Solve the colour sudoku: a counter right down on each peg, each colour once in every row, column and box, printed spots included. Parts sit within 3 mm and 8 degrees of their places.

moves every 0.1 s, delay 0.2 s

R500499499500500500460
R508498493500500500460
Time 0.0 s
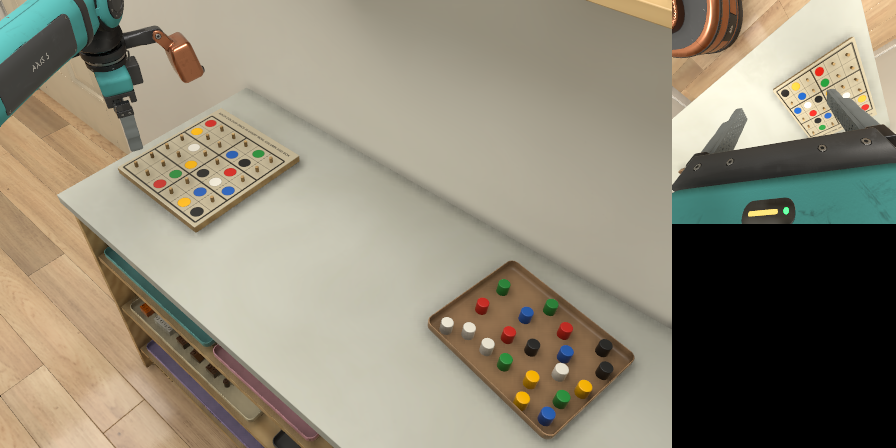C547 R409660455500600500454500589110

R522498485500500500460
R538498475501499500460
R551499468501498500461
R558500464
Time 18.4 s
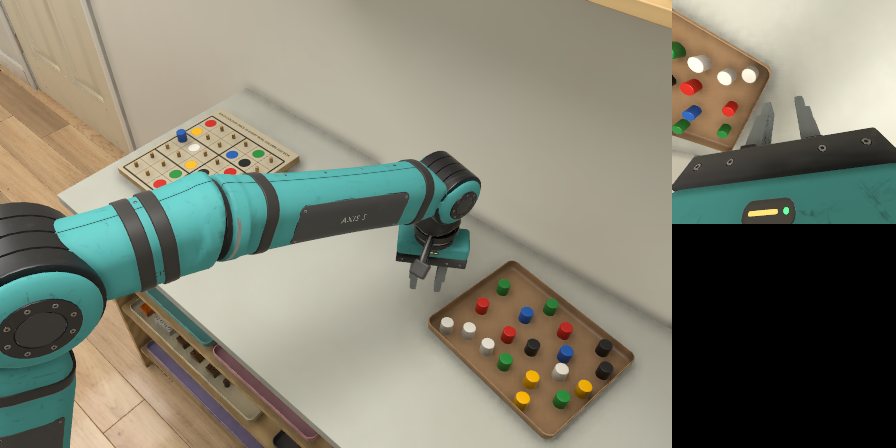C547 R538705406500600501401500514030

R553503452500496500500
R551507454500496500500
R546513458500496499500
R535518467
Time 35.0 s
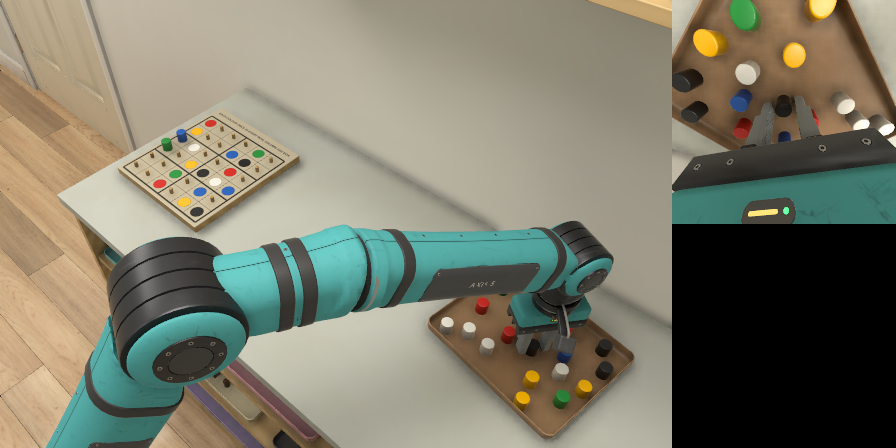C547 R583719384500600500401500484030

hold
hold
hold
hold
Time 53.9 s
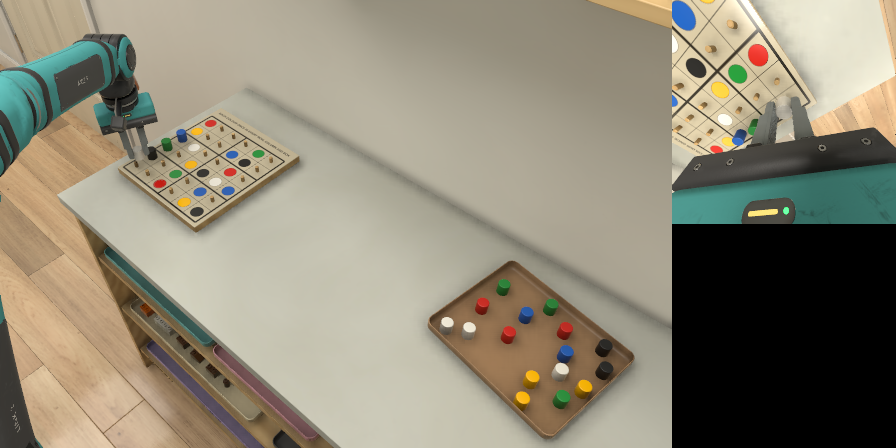C547 R391707495500600500409500458020

hold
hold
hold
R500500499
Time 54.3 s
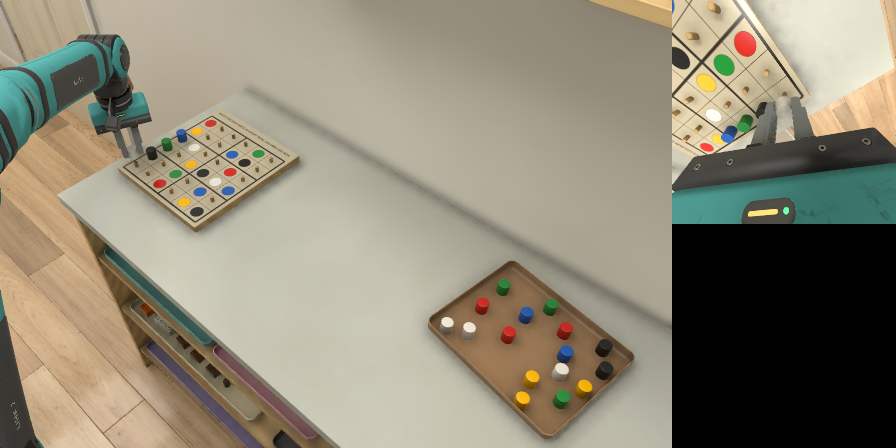C547 R388708496500600500409500458020

R500502497
R500504497
R499504497
R499505498
R499506498
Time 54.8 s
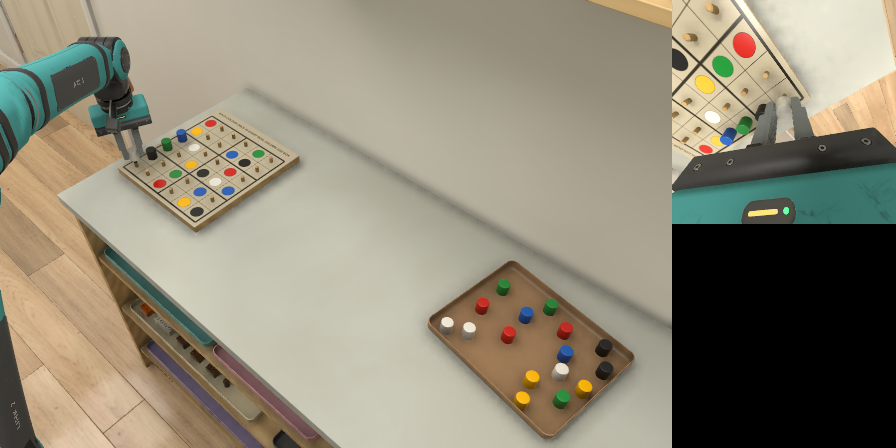C547 R388710496500600500409500458020

R500506499
R500506499
R500506499
R500507499
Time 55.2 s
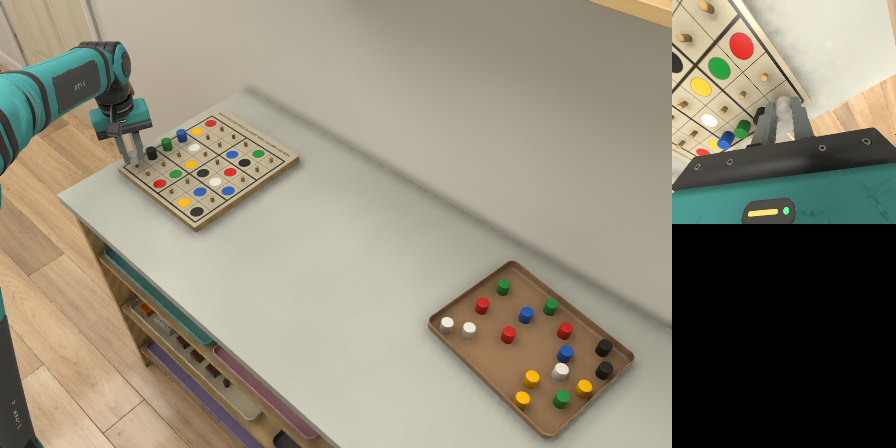C547 R388712496500600500409500458020

R500507499
R500505499
hold
hold
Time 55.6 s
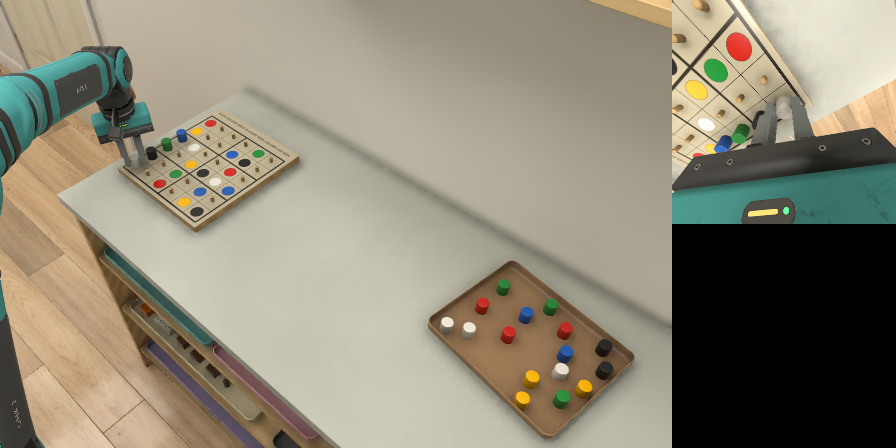C547 R388714496500600500409500458020

hold
hold
R499499499500500500510
hold
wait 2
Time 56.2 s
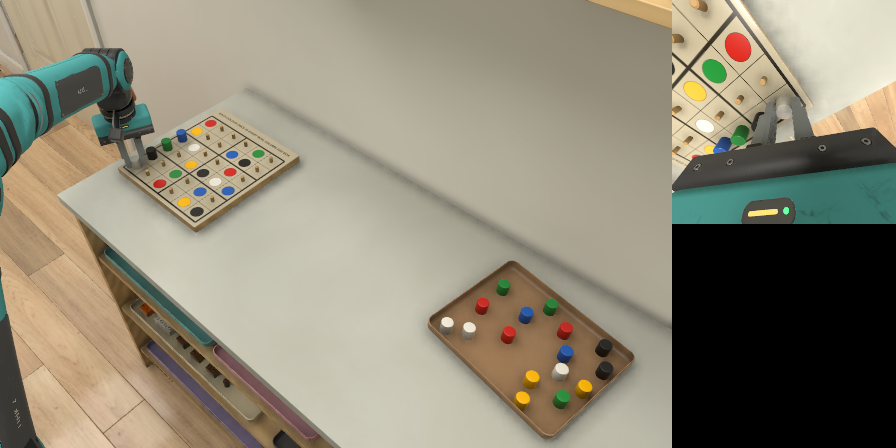C547 R388715496500600500409500458027

R500498499
R501489499
R502476498
R516469490500499500500
R534471479
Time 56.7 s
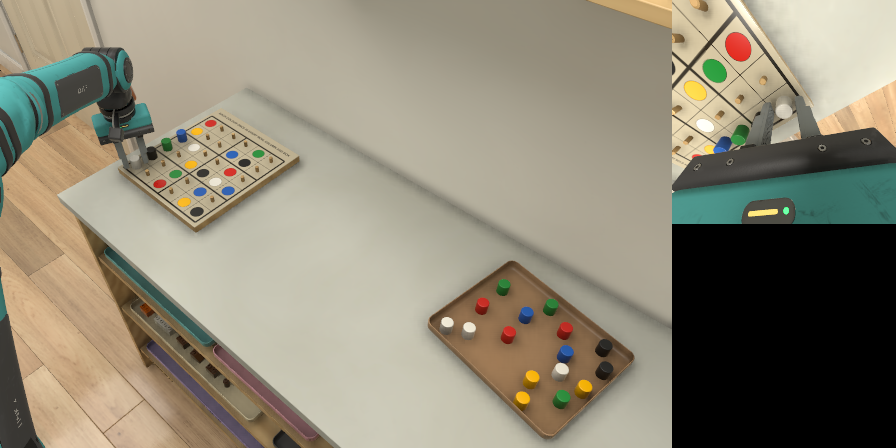C547 R388714496500600500409500458030

R551481470
R559489466500499500500
R562495465
R563498464
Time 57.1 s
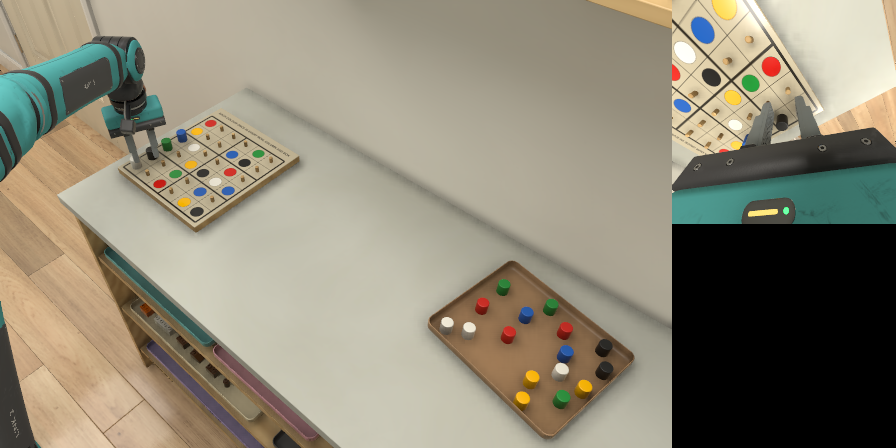C547 R397706491500600500410500457030

R563498463500499500500
R563498463
R563498463500499499500
R563499463500499499500
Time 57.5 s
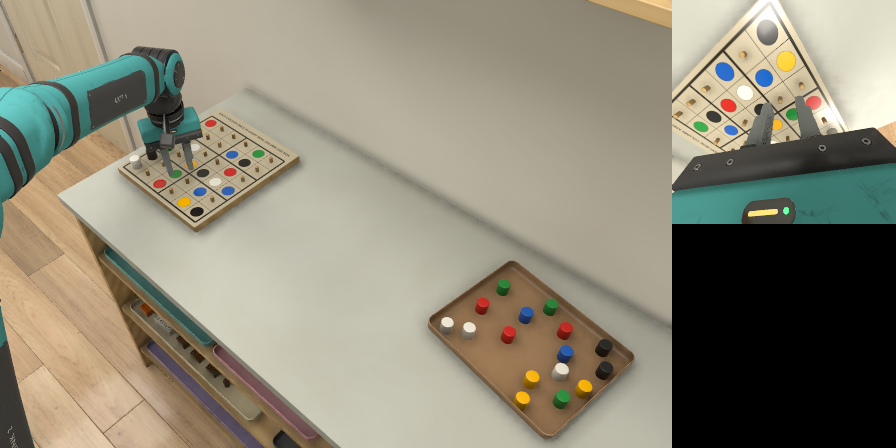C547 R420705478499600500410499456030

R563499463
R563498463500498499500
R563498464
R563499464
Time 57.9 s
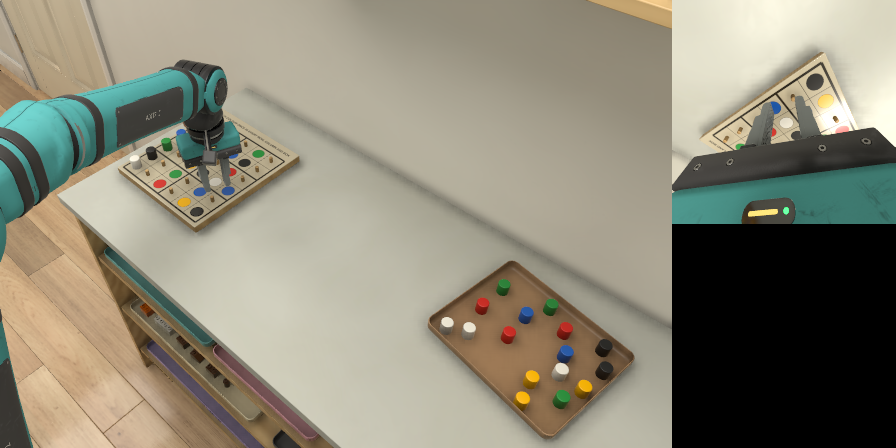C547 R439705468499600500411500455030

R564498464
R564498463499499499500
R564498463
R563499463500498499500
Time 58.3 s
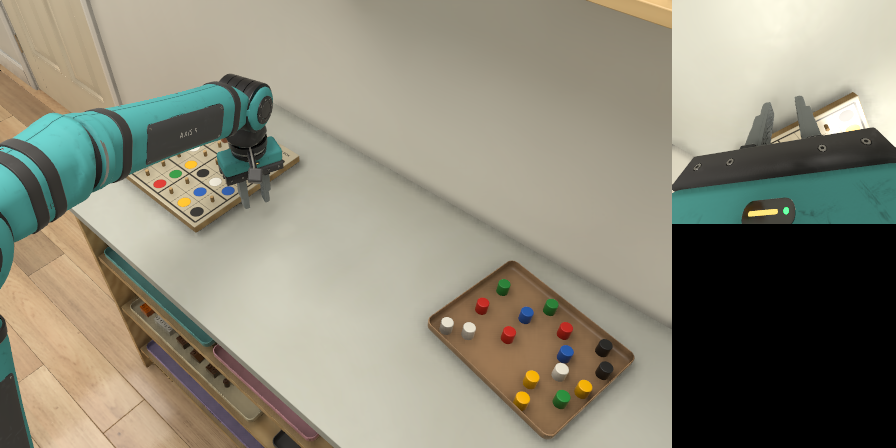C547 R460705457500600501411500454030

R563499464
R564499464
R564499464499499500500
R564499463499499500500
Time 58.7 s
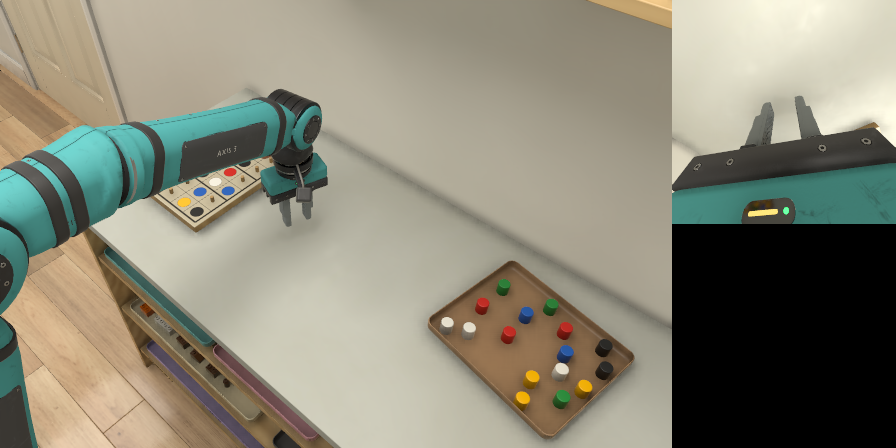C547 R483705444500600501412500452030

R564498463
R564498463500499499500
R564499464
R564499464500499499500
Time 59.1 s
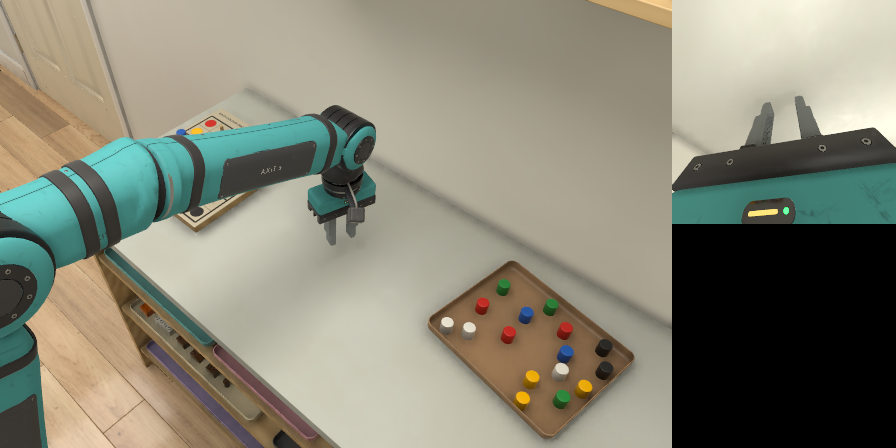C547 R504705432499600500413499451030

R563499464
R563499463499498499500
R564499463
R564498463
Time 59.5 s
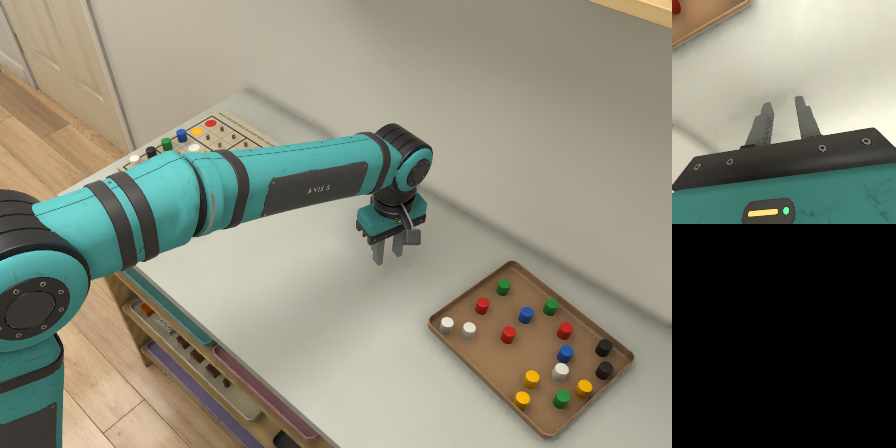C547 R525705421499600501413500450030

R564499464500499500500
R563499464
R563499464500499499500
R563499464500499499500
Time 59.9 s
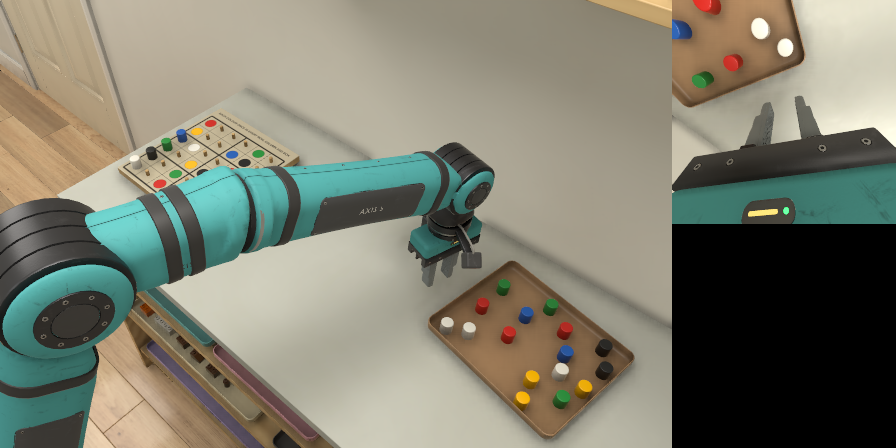C547 R546705409499600500414500449030

R563499464
R563499464500499499500
R563499463
R563499463499498499500
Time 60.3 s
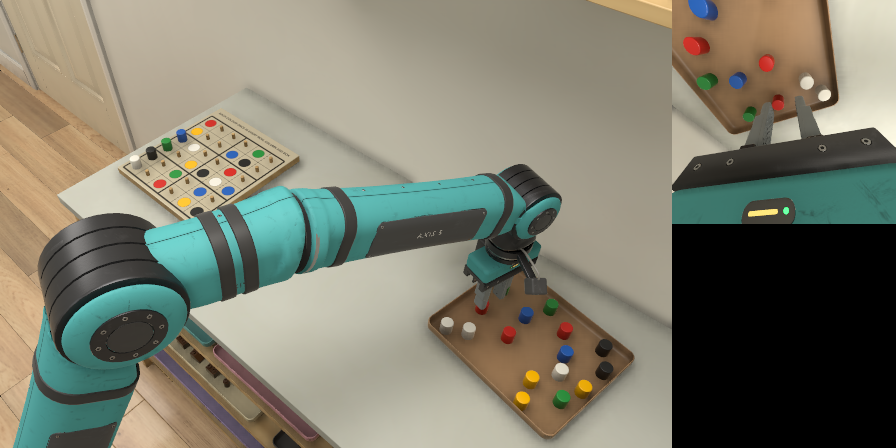C547 R565705399500600501415500448030

R563500464
R563501464
R561505466500499500500
R558510467500499500500
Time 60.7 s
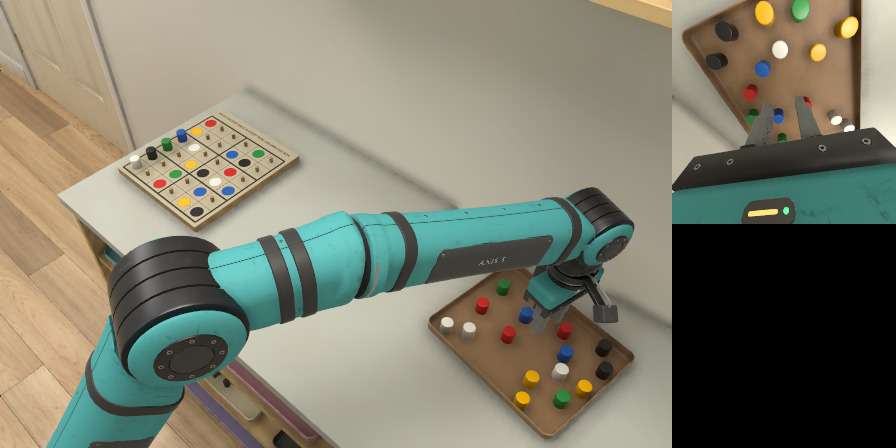C547 R588705386500600500416500446030

R547516473
R533521480
R519518488
hold
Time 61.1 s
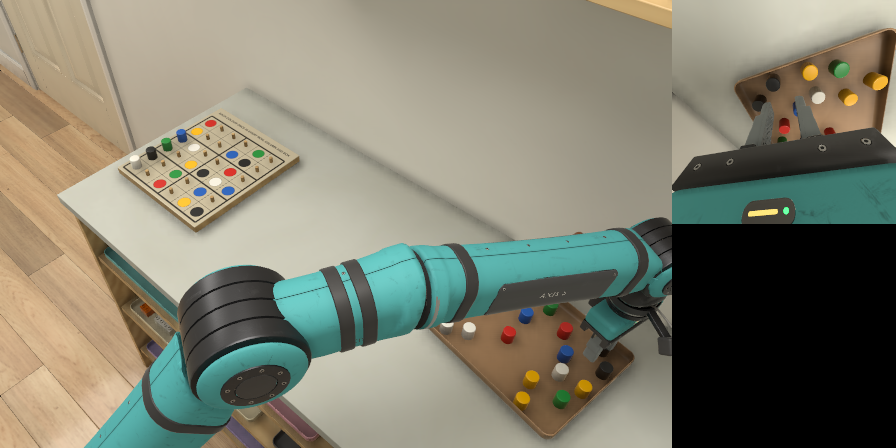C547 R607709376499600501416500445030

hold
hold
hold
R499507501
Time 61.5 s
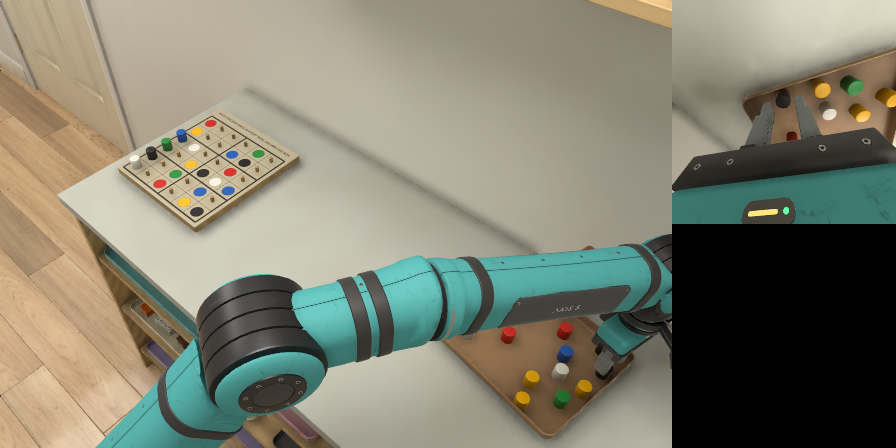C547 R610713374500600500416500445030

R499515502
R499518502
R499515501
R498508500
hold
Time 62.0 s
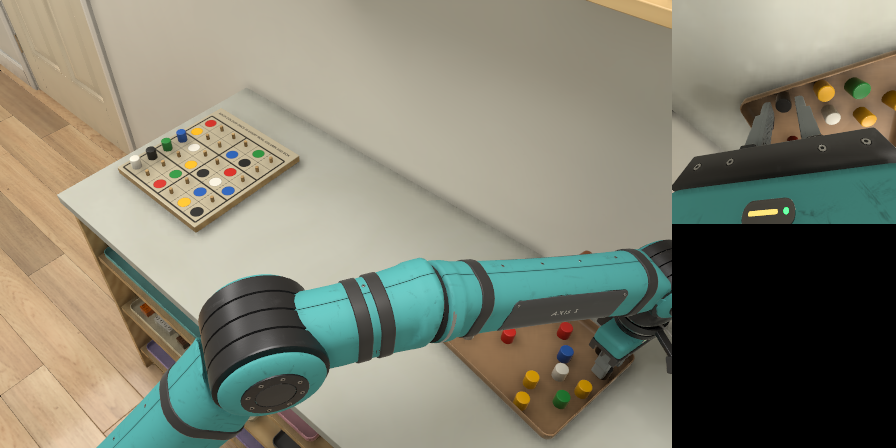C547 R610717374500600500416500445030

hold
R499499501500499500482
hold
hold
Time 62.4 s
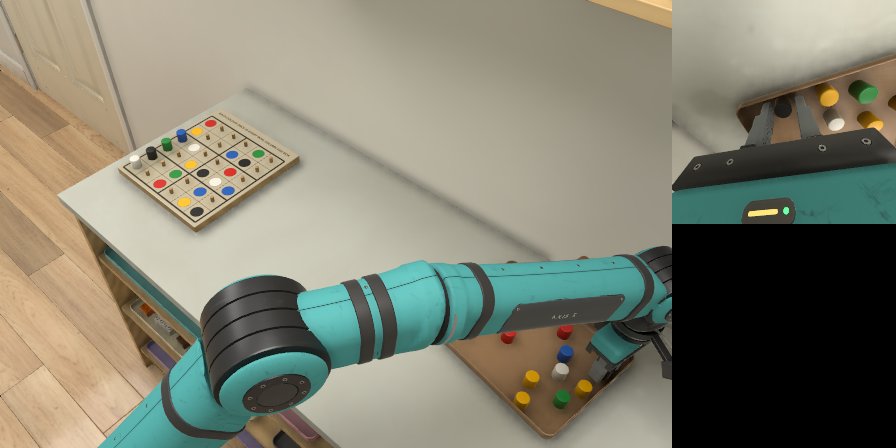C547 R610720374500600500416500445030

R499498500
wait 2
R499484500
R497471502
R485460512
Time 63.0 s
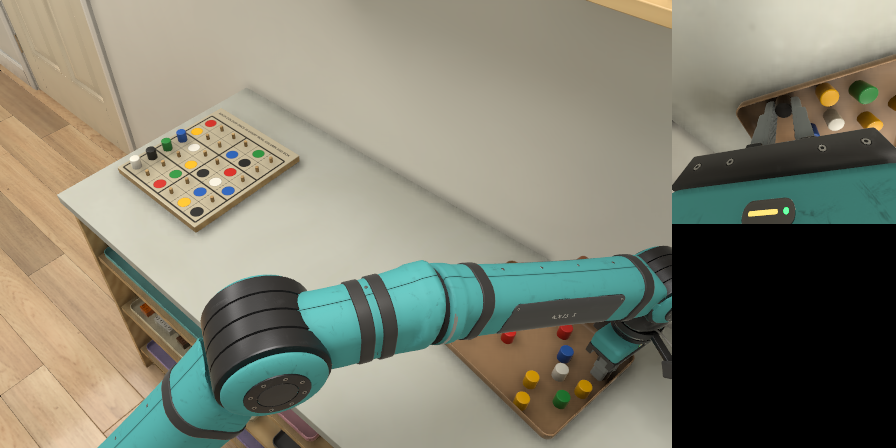C547 R610720374499600500417500445021

R471461524
R459471536
R451482542
R447491545
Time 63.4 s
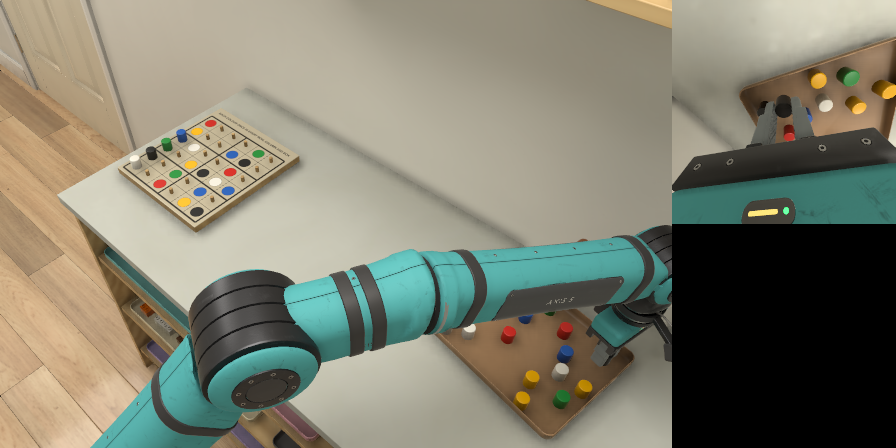C547 R607710377500600500417500445021

R445496547
R444498548
R445498547500499500500
R445498547
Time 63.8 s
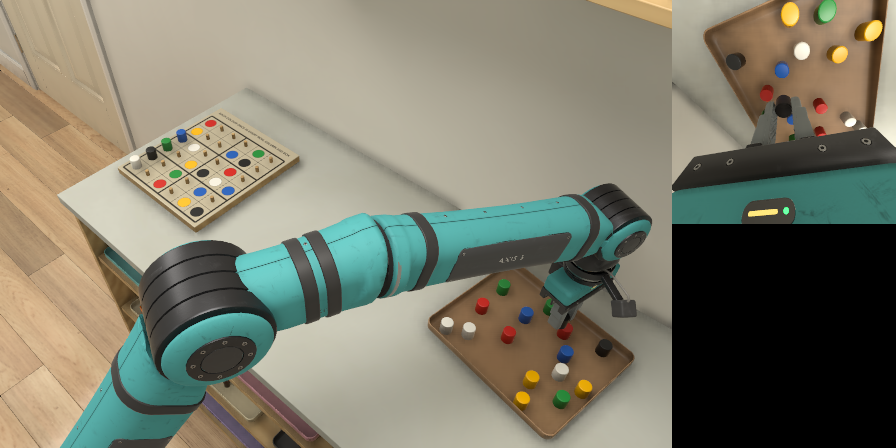C547 R590706391500600500417500445021

R445498547
R445498547
R445499546
R445498546
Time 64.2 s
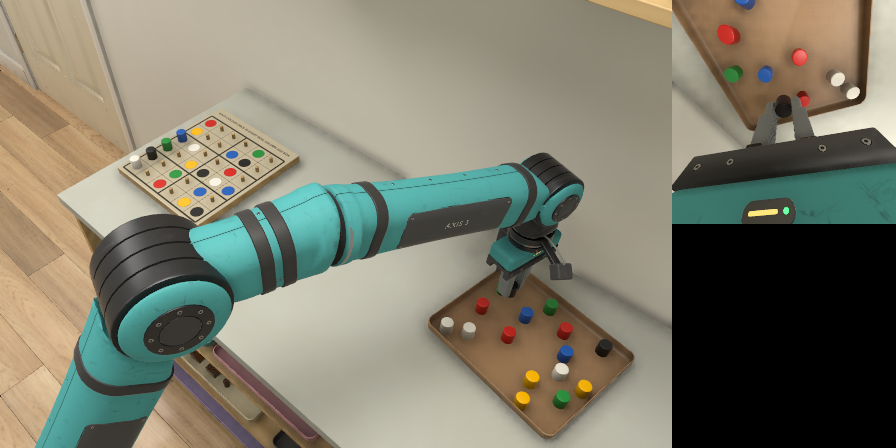C547 R575706405500600499417500444021

R445499546501499500500
R445499547
R445498547
R445498546
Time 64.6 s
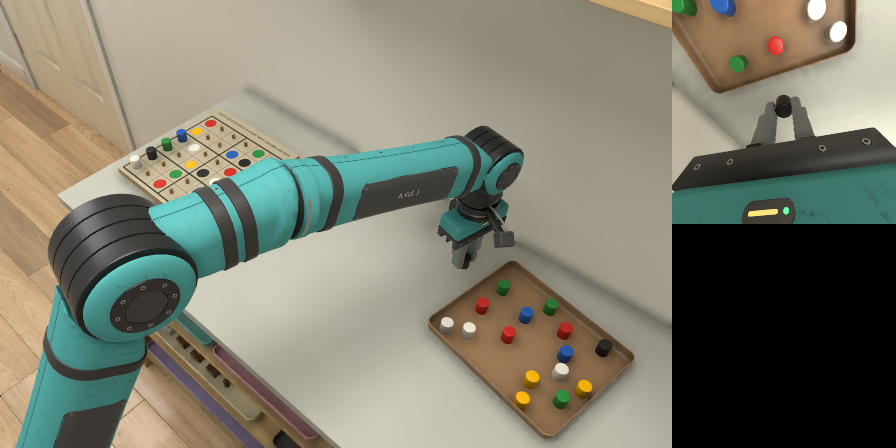C547 R554706422500600499417500444021

R446499546
R446498546
R445499546
R445498546501499501500
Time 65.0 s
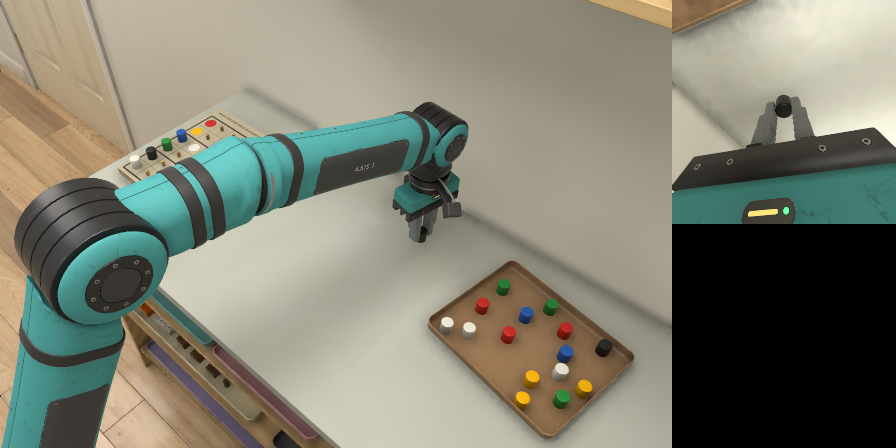C547 R537706438501600500418500443021

R445498546
R446498546
R446498546
R445499546500499500500
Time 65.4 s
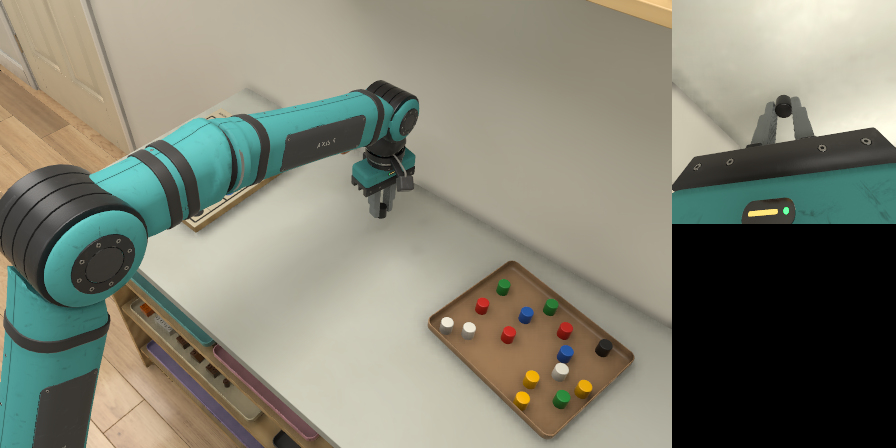C547 R521706451500600500418500443021

R445499546
R445499546
R446498546
R446498546
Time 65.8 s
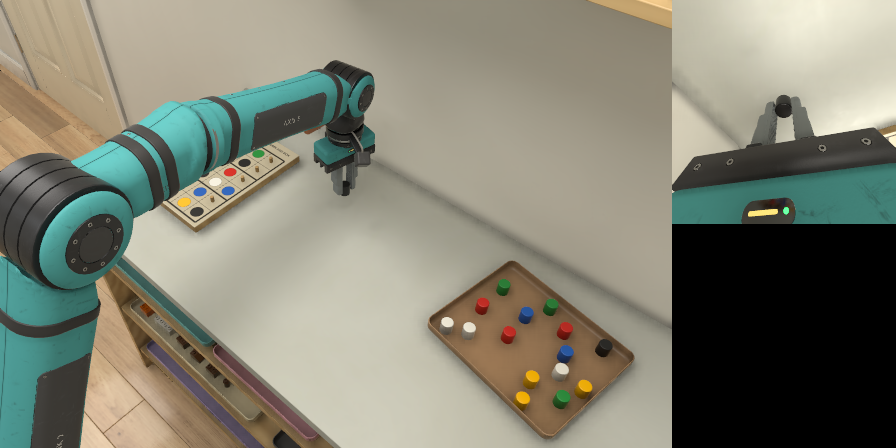C547 R501706469500600499418500442021

R446498546
R445499546
R445498546
R445498546501499501500
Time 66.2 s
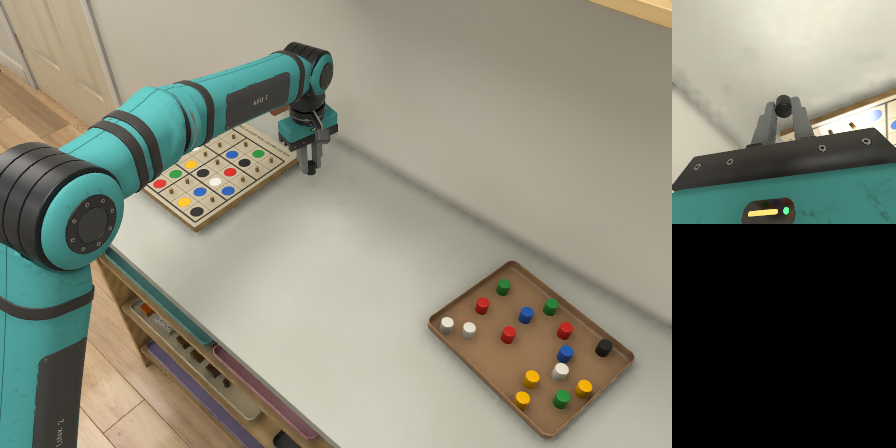C547 R483706484500600499418500442021

R446499546
R446498546
R445499546
R445499546
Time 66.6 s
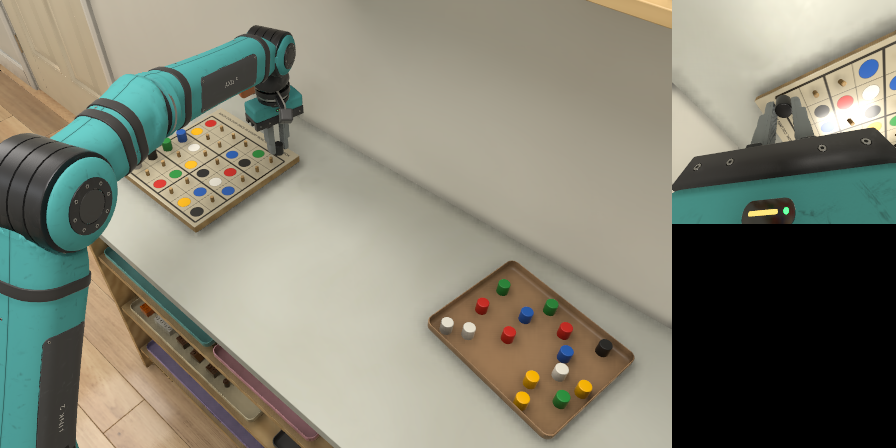C547 R465706500500600500419500442021

R445499545500499500500
R447500544
R450501542
R459505535
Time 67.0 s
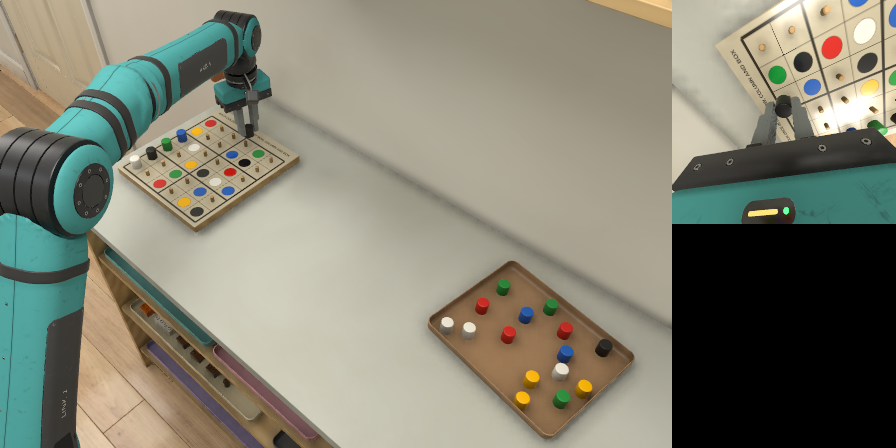C547 R447706515500600500419500441021

R469508526
R481506515
hold
hold
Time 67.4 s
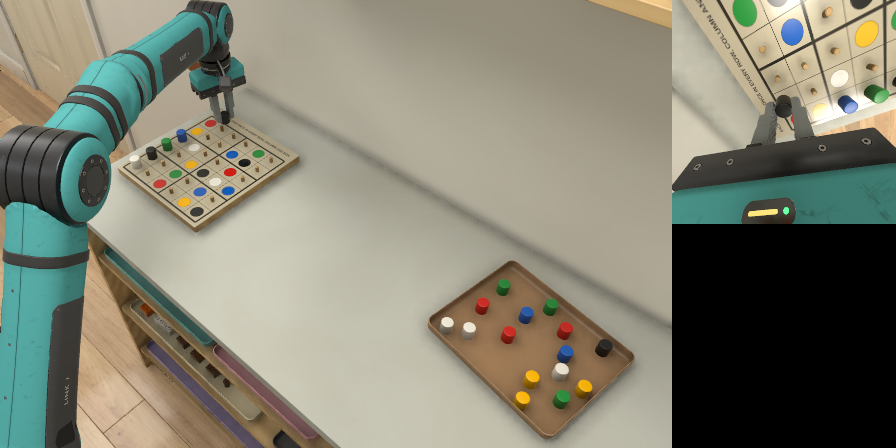C547 R434707526500600499419500441021

hold
R499499499
hold
hold
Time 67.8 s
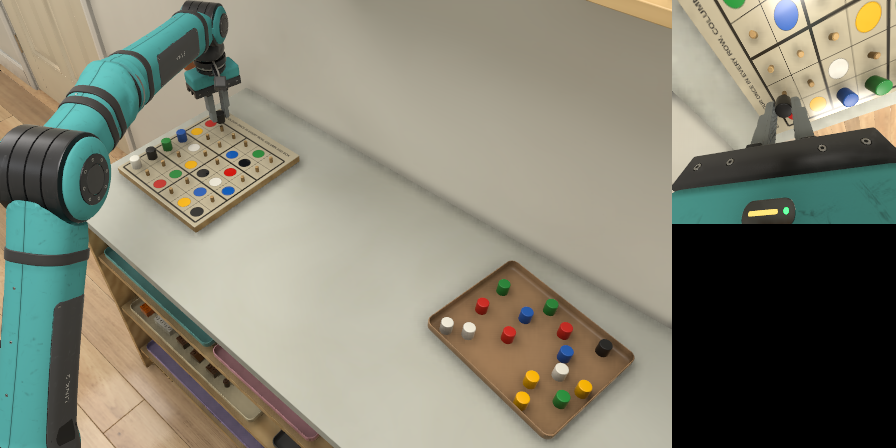C547 R431709529500600500419500441021

hold
R500498498
hold
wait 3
R500500498
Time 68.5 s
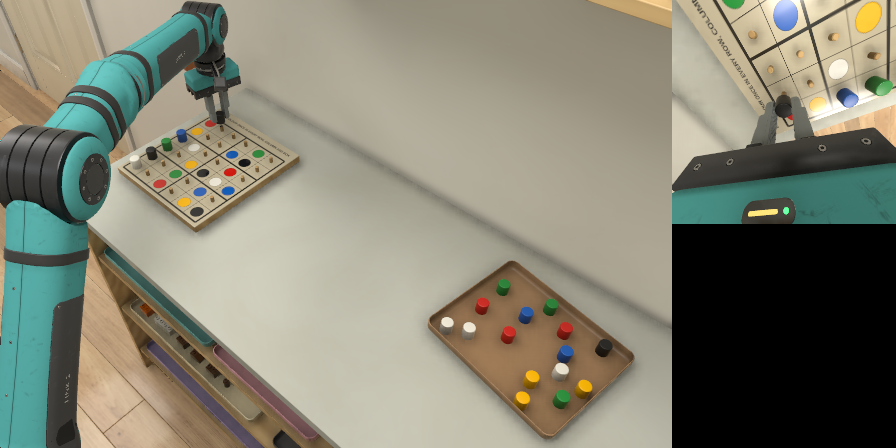C547 R431709529500600500419500441021

R500502498
R500504498
R500505498
R500506498
R500506498
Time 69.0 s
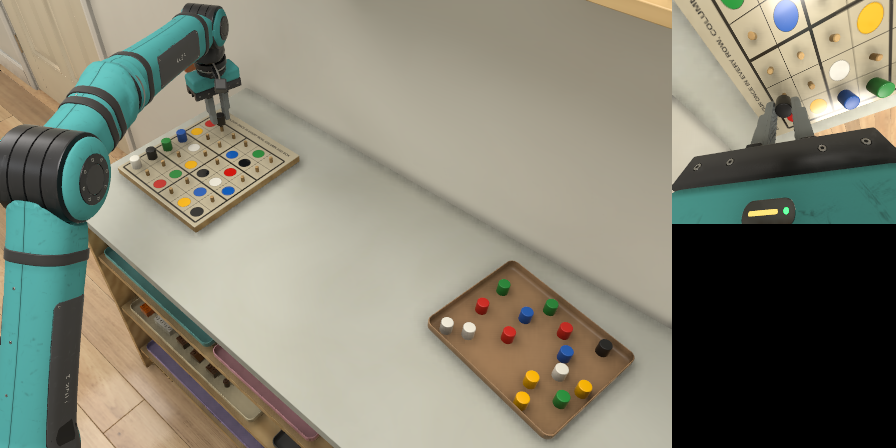C547 R431710529500600500419500441021

R499506499
R499506499
R499507499
R500506499
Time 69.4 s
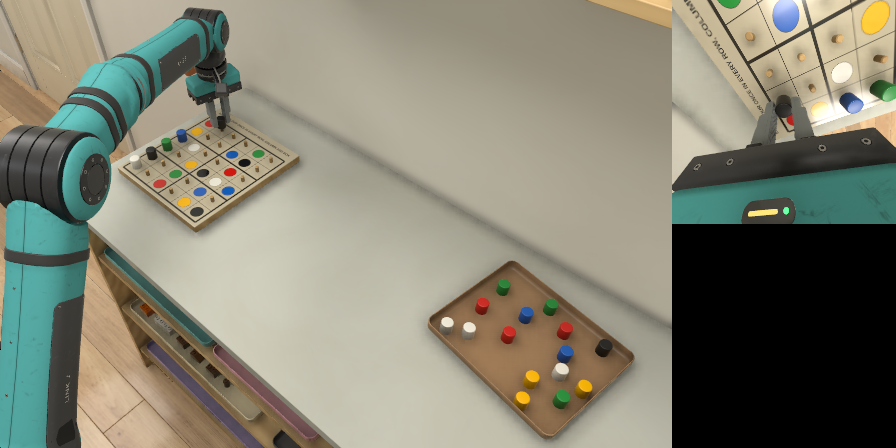C547 R431712529500600500419500441021

R500505499
hold
hold
hold
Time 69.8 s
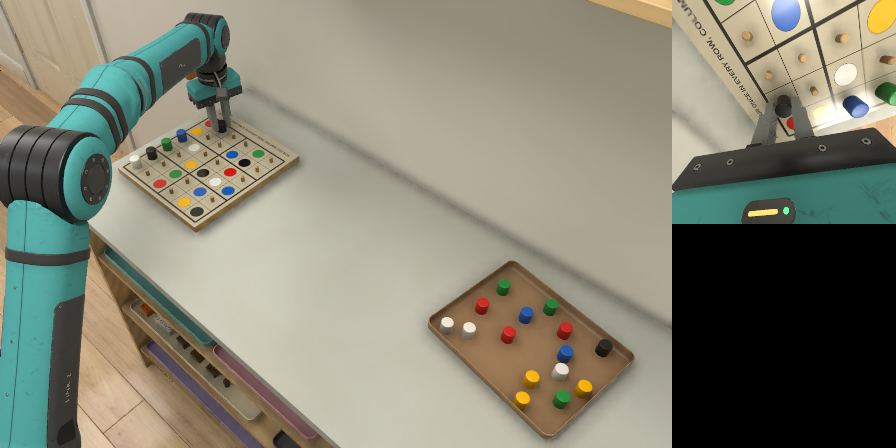C547 R431715529500600500419500441021

R500500499500500500510
hold
hold
hold
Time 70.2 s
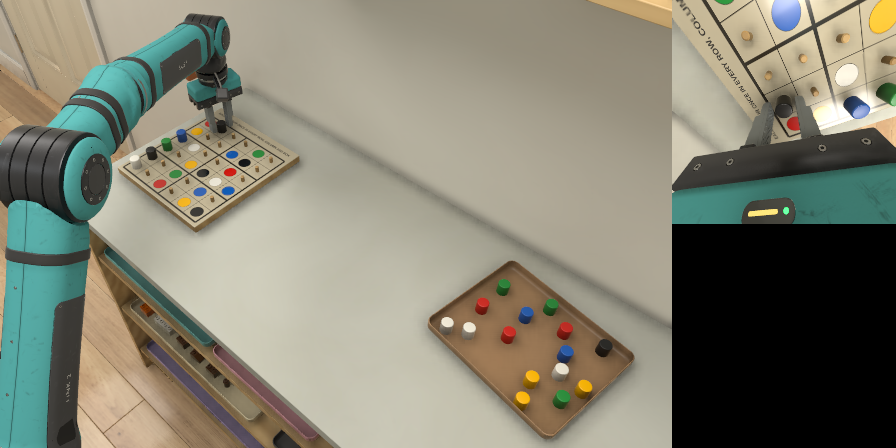C547 R431715529500600500419500441031

R499494499
R500482498
R505471494
R521468482
R538474469
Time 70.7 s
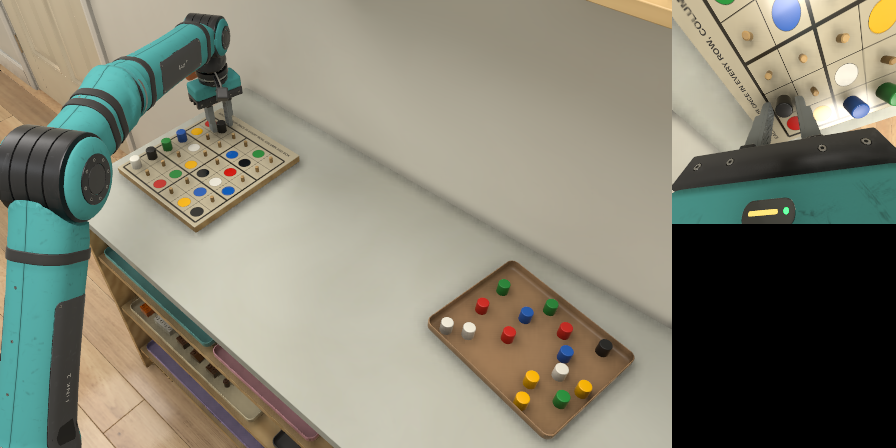C547 R431715529500600499419500441031

R551484459
R556491455501499500500
R557496454
R557497454
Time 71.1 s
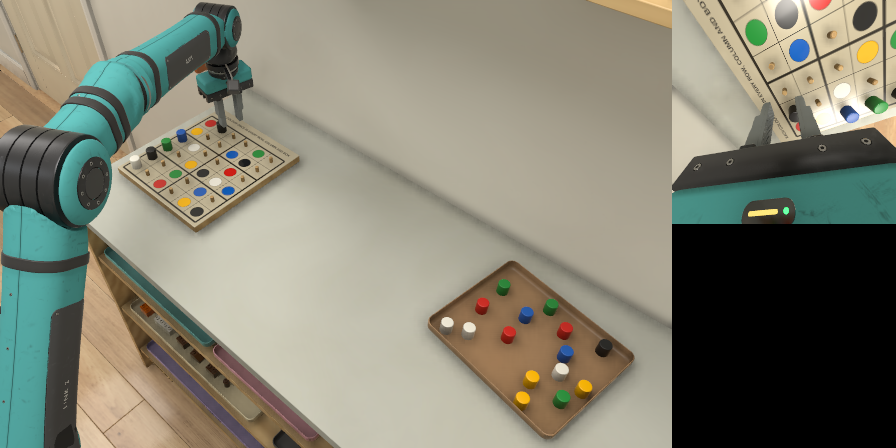C547 R441706521500600500419500441031

R558498454
R558498453
R558498453499499499500
R558498453
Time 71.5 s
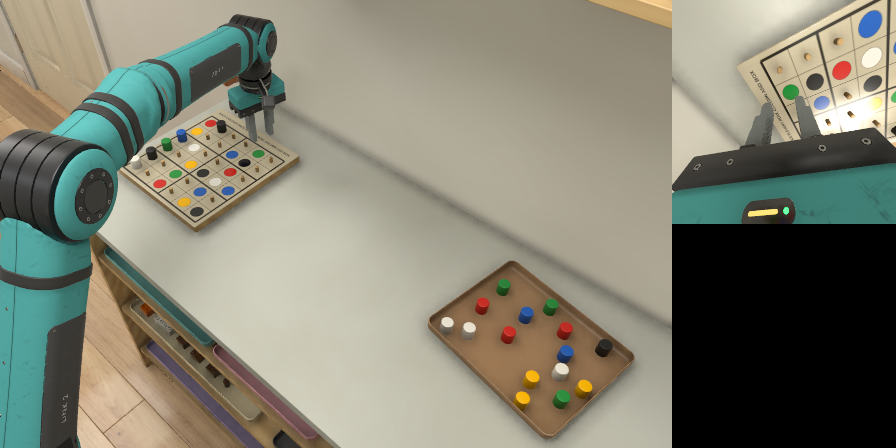C547 R460705507499600501420500440031

R558498453
R558499453
R558498453
R558498453500499500500
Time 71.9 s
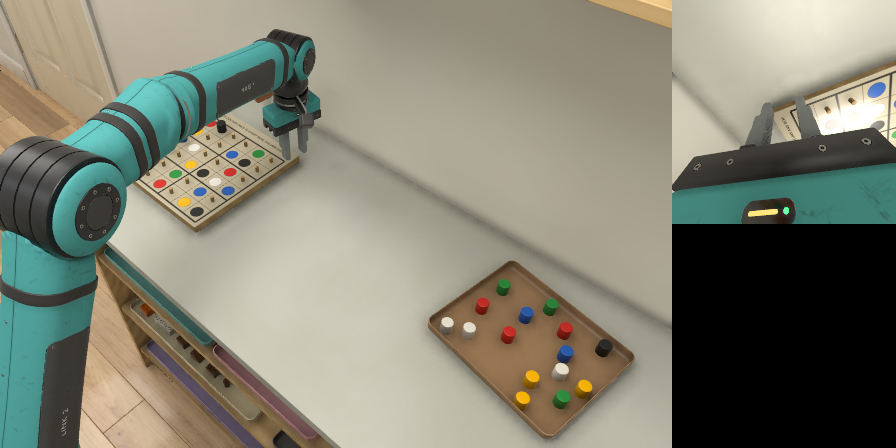C547 R479705492500600500421500439031

R558498454
R558499454
R558499453
R558498453
